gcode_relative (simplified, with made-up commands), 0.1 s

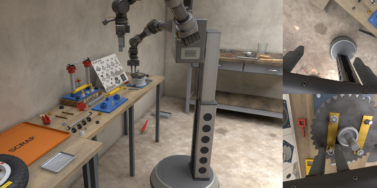R 440 -595 123, 0 6 -100, -99 11 1, 20. L 449 374 541, 0 0 -100, 0 -100 0, 110. Base. Camera 313 1747 785, 2 -94 -35, -100 -2 0

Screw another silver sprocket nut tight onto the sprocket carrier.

T1 G91 G1 X0.4 Y0.1 Z1.6 A-1.5 B0.0 C0.0 S27.2
